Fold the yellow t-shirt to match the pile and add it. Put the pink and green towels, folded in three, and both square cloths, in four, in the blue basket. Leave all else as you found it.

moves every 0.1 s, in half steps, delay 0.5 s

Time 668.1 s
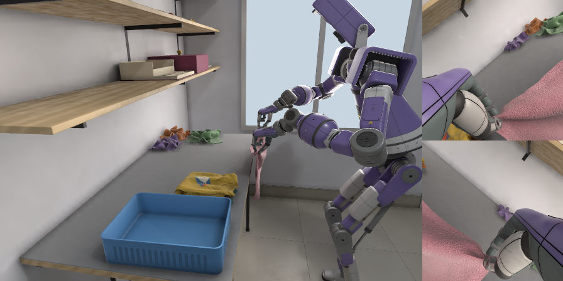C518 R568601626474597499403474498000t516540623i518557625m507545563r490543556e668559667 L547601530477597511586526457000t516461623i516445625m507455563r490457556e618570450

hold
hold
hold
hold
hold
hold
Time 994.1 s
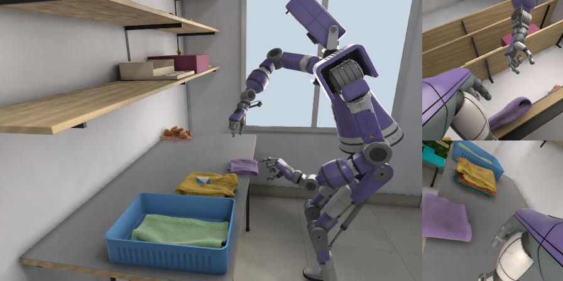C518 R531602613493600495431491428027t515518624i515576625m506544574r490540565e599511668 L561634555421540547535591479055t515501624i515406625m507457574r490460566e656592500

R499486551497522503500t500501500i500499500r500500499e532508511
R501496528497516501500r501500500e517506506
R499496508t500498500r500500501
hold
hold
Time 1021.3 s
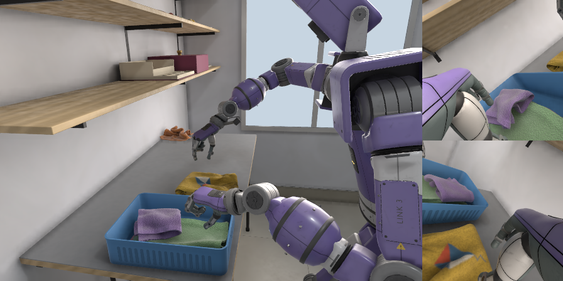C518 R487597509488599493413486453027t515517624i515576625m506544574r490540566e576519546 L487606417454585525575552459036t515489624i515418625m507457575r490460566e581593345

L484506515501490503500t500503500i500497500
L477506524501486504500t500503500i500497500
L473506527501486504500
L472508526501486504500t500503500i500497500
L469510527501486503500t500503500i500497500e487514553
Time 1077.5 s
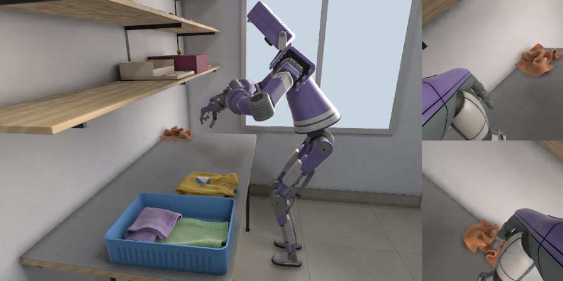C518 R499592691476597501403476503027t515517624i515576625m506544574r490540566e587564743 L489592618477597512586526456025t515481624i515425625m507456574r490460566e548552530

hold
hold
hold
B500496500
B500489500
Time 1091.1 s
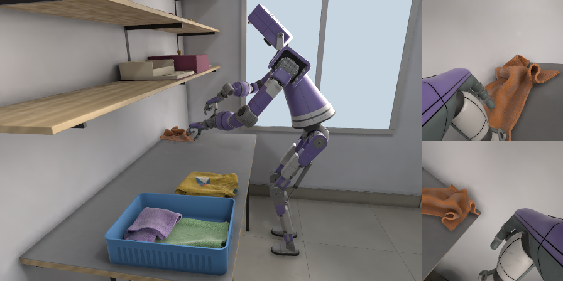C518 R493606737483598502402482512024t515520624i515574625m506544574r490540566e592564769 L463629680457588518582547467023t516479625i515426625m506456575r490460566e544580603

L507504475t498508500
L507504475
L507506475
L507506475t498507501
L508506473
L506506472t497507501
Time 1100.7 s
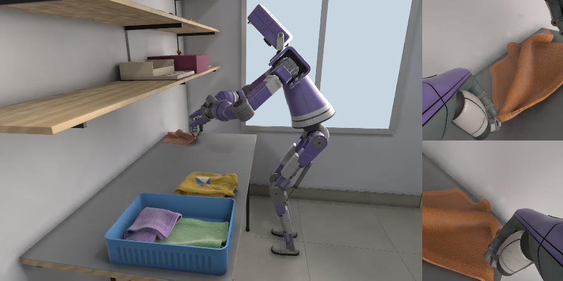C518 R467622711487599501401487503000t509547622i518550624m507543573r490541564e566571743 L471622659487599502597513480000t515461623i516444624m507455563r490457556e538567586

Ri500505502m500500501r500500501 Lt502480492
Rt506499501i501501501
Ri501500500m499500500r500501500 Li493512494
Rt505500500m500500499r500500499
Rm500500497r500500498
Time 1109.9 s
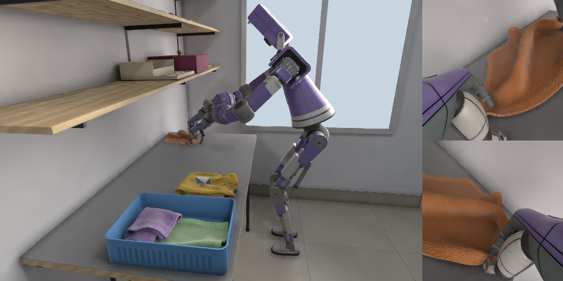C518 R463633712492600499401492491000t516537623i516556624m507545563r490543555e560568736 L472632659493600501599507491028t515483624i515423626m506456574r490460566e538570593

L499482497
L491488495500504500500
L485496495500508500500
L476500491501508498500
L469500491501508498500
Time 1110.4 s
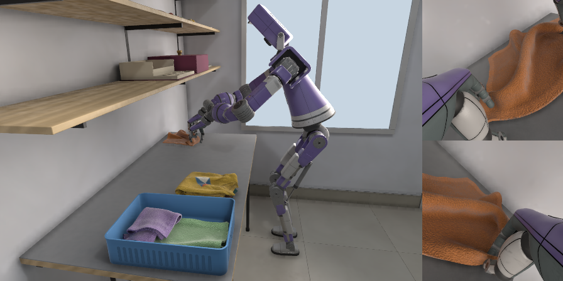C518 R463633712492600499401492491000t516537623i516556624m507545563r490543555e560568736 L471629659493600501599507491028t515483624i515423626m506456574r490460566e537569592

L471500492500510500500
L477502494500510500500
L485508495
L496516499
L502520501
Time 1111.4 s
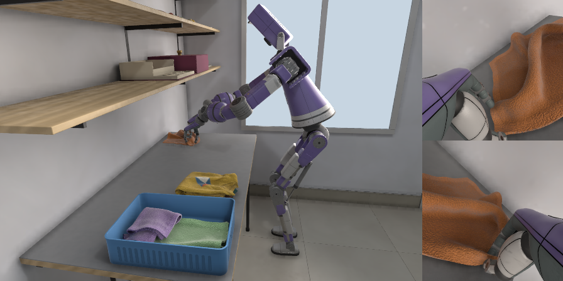C518 R463633712492600499401492491000t516537623i516556624m507545563r490543555e560568736 L464630656494600501598506482028t515483624i515423626m506456574r490460566e535566592

L500508500t500495500i500504500
L498508499t501491499i501508499m500500497r500500497
L498508499t501488498i501512498
L498508499t501490498i502512498m500500497r500500497
L500508500t500493499i501511498m500500497r500500497
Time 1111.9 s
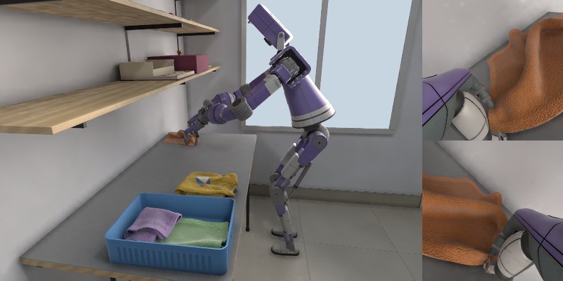C518 R463633712492600499401492491000t516537623i516556624m507545563r490543555e560568736 L463632656493600502598507481027t515482624i515425625m506456574r490460566e536567593

L500508500t500495499i501510498m500500497
L500508500m500500497r500500497
L500508500t500497500i501508499m500500497r500500497
L500506500t500497500i501508499m500500497
L500506500m500500497r500499497
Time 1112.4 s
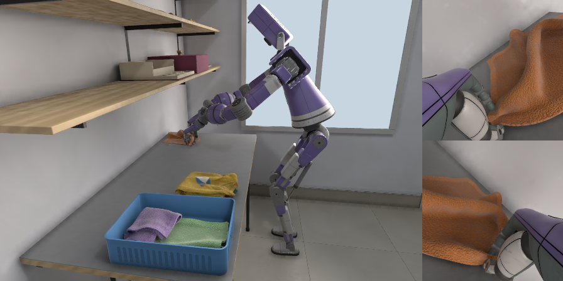C518 R463633712492600499401492491000t516537623i516556624m507545563r490543555e560568736 L462632656493600502598508482010t516469623i516432624m507456570r490460562e535567593

L500508500t500496499i501508498m500500497
L500508500i501508498m500499498
L498508499t500496499m500499498r500499499
L497508501
Lr500498499
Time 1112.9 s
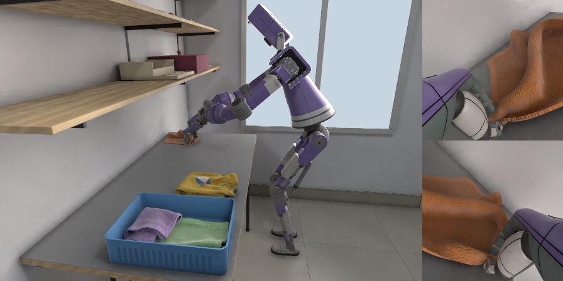C518 R463633712492600499401492491000t516537623i516556624m507545563r490543555e560568736 L461632656493600502598507482004t516465622i516437624m507456565r490459558e535567594

L500506500t500496499i501506499
hold
L500508500t500495499
Li500506499
hold
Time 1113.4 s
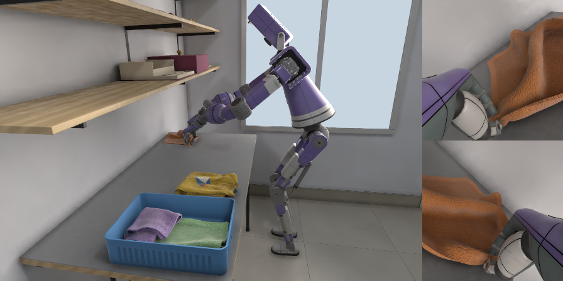C518 R463633712492600499401492491000t516537623i516556624m507545563r490543555e560568736 L460632657493600502598507482002t516465622i516440623m507455563r490457556e535567595

Lt501494499i501506499
Li501507498
Lt501493498
Li501507498
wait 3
Li501507498
hold
hold
R500500500 L503504499t500493499
R500496500 L503500499
R500492500 L503496499i501507498
R501488498 L503492497t501494498i501508498
R501484496 L503488497t501494498
R503484497 L503486497t501493498i501507498
R506484496500502500500 L504484495499502502500i501507498
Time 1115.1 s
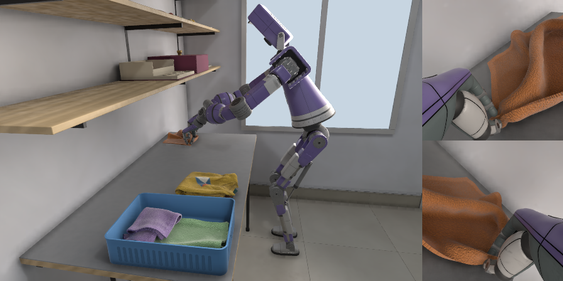C518 R463632712493600499401493491000t515537623i516556624m507545563r490543555e560568736 L460632657493600502598507481000t515462623i516443624m507455562r490456555e535567595

R511484493499504502500 L507482492501504503500
R517480489501504503500 L510480491501506503500e502488471
R524478487501504503500 L513480488501506504500t500491497i501508497e503486469
R526480486499504504500 L514478486501506504500
R527478484499504504500 L514478484501506503500
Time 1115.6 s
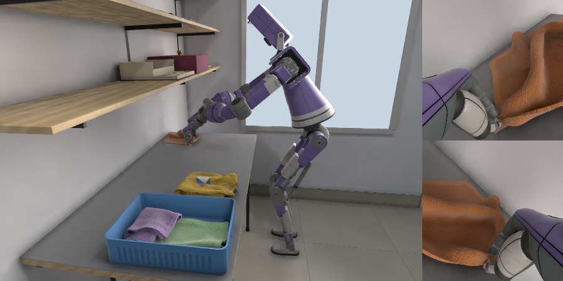C518 R463629712492600499401492491000t515537623i516556624m507545563r490543555e561568738 L461629656493600501598507481000t515462623i516445624m507455562r490456555e535566592

R527480484501506503500 L516482485501506503500
R524480485501506503500e514504515 L515484486501506503500
R522486487499504502500 L511484487501506503500
R516488491499504504500 L508486490499506502500
R508492494 L504492495499504502500
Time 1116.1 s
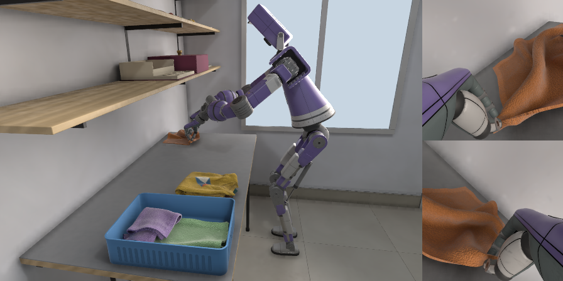C518 R469623709489599499401489495000t515537623i516556624m507545563r490543555e566570743 L464623653490599503597511476000t515462623i516446624m507455562r490456555e536563584

R503498499
hold
hold
hold
hold
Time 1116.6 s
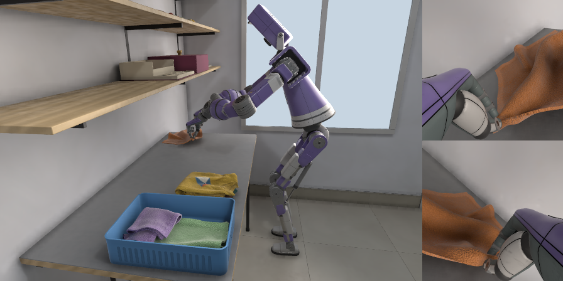C518 R474619705486599500401486500000t515537623i516556624m507545563r490543555e569572745 L467619650488599503595513471000t516461623i516446624m507455562r490456555e538561578

R508498496 L503498499501502503500
R515496495501500503500 L506494496501504503500
R519494494501500504500 L506492494501506503500
R521494495501502504500 L505492493502506505500
R518494496 L505494493502506505500
R518496496501500504500 L506494494501506503500
R519494494 L506494494501506503500
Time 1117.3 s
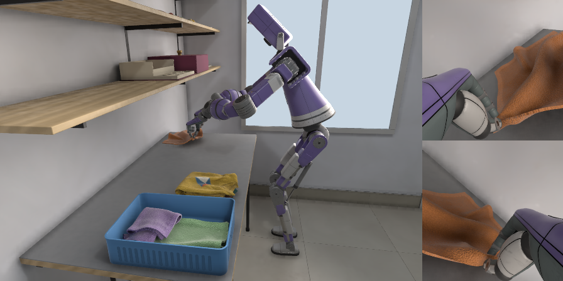C518 R475618705486599500401486500000t515537623i516556624m507545563r490543555e570572746 L467619649486599504594514470000t516461623i516446624m507455562r490456555e538561577

R519494494499500504500 L506494494501504503500
R519494494499502504500 L505494491501504504500
R517496495501502504500 L505494493502506505500
R510496495 L503496497
hold
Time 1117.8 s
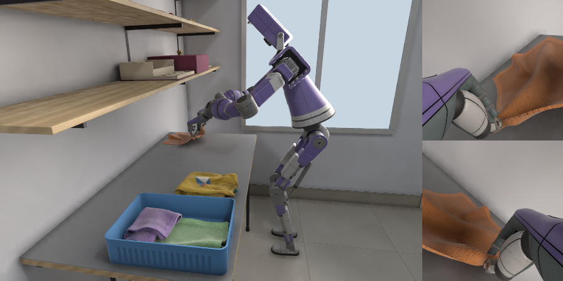C518 R480617703482598500402482500000t515538623i516556624m507545563r490543555e575574748 L469617648483598506592518465000t516461623i516446624m507455562r490456555e540560573

hold
hold
R500500500
B495503500
B485508500
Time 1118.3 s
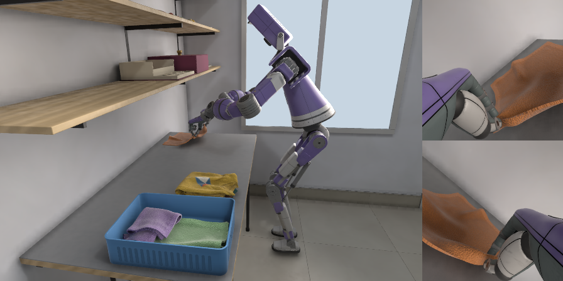C518 R484615702479598501402479501000t515538623i516556624m507545563r490543555e578576749 L470615647480598508590521462000t516461623i516446624m507455562r490456555e542559571

L503498497 B472515500
B460521499
B451526499
B446528499
B445529500
B447528499
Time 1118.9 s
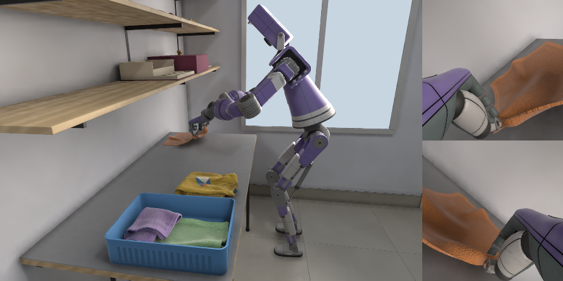C518 R487616700480598500402480501000t515538623i516556624m507545563r490543555e582575745 L472616644481598508590521462000t516461623i516446624m507455562r490456555e547559567

B453525499
B461521499
B472515500
B486507500
hold
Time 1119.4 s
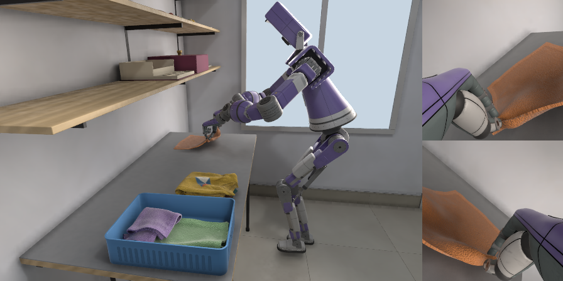C518 R511615680479598501402479502000t515538623i516556624m507545563r490543555e606576725 L496615624481598508590521462000t516461623i516446624m507455562r490456555e570559547

hold
hold
hold
hold
hold
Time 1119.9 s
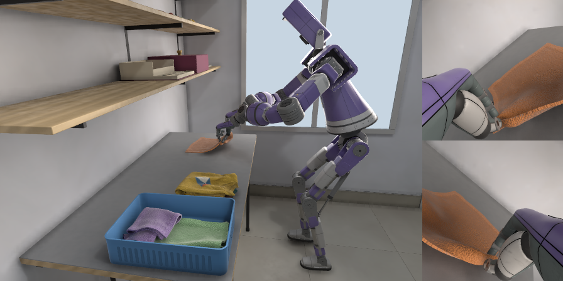C518 R525615669479598501402479502000t515538623i516556624m507545563r490543555e618576715 L510615613480598509590522462000t516461623i516446624m507455562r490456555e581559537

hold
hold
B498500500
B488500500
B472500501
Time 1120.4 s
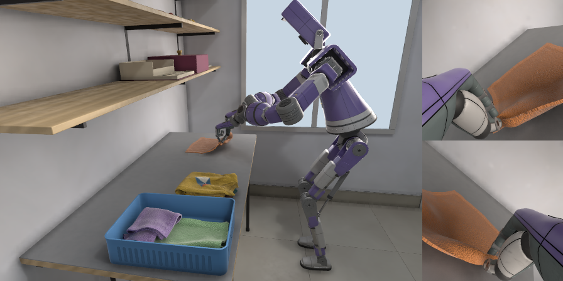C518 R524615669479598501402479502000t515538623i516556624m507545563r490543555e617576716 L509615614481598508590521462000t516461623i516446624m507455562r490456555e581559538

B459500502
B453500502
B458500501
B471500501
hold
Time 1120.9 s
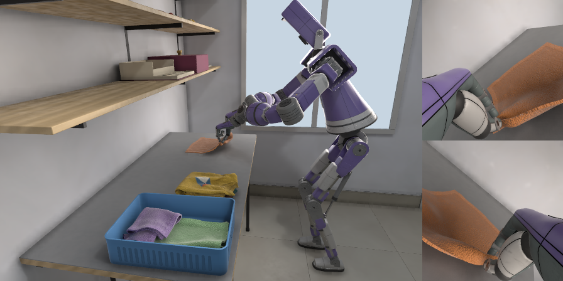C518 R526616669480598501402480502000t515538623i516556624m507545563r490543555e622575714 L512616613481598508590521462000t516461623i516446624m507455562r490456555e586559536

hold
hold
hold
hold
hold
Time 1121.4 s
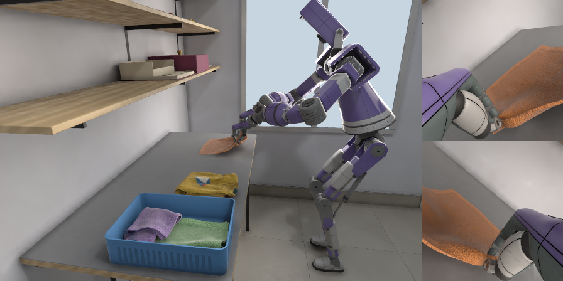C518 R547615663479598501402479501000t515538623i516556624m507545563r490543555e640576710 L533615608480598508590522462000t516461623i516446624m507455562r490456555e604559532

hold
hold
hold
hold
R509500499 L513500498
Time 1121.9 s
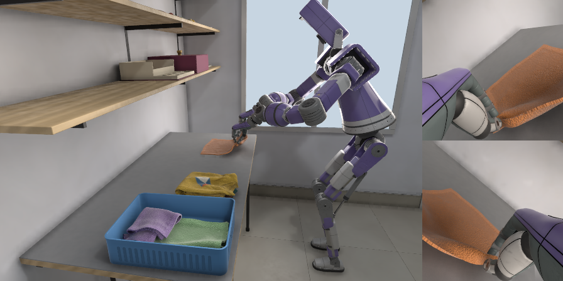C518 R546615664479598501402479501000t515538623i516556624m507545563r490543555e639576711 L531615608481598508590521462000t516461623i516446624m507455562r490456555e603559532

R520500499500498500500 L525500496500502500500
R526498499 L536498494
R529498497500498500500 L541498493500502500500
R531500496 L541500491
R533500497500498500500 L543500492501502498500
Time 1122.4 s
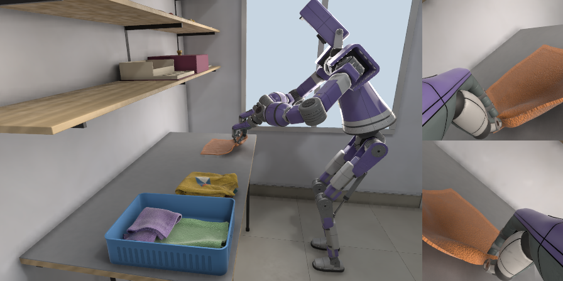C518 R546615664479598500402479501000t515538623i516556624m507545563r490543555e639576711 L532615608481598508590521462000t516461623i516446624m507455562r490456555e604559532

R533498497 L545498493
R531498496500498500500 L544498495500502500500
R531500496 L541498493498502499500
R531500496500498500500 L537498492498504499500
R530496494499498497500 L535498491
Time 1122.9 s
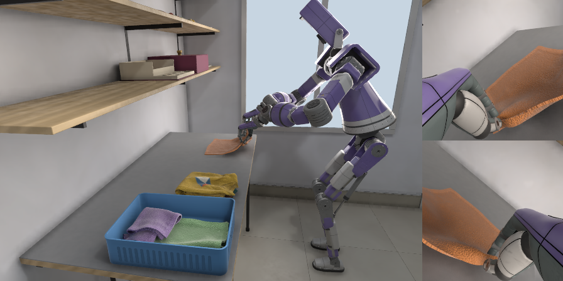C518 R553615663479598500402479500000t515538623i516556624m507545563r490543555e645577714 L542615606481598509590521461000t516461623i516446624m507455562r490456555e609559526

R530496494 L534498493499500497500e507488486
R530496494501500496500 L532496494499500496500
R530496494501500496500e509496510 L530494494499500496500
R532494492499500496500 L531494492
R530492494 L530492494499500497500
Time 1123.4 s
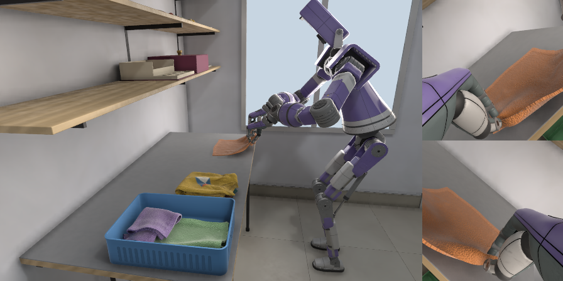C518 R561615662479598500402479498000t515538623i516556624m507545563r490543555e650578716 L553614604481598508589521459000t516461623i516446624m507455562r490456555e614558521

R530494494499500496500 L530492494497500497500
R528492493 L527492495497500497500
R525492494501500496500 L523494495499500496500
R524494494501500496500 L521494495499500496500
R518496496499500496500 L519496494
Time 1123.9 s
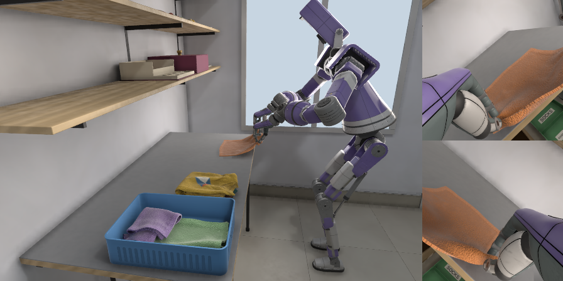C518 R570613660482598500402482498000t515538623i516556624m507545563r490543555e653577718 L561613602483598508589518459000t516461623i516446624m507455562r490456555e616556518

R514496497 L514496497499500497500
R509498499501500498500 L509498499
hold
hold
hold
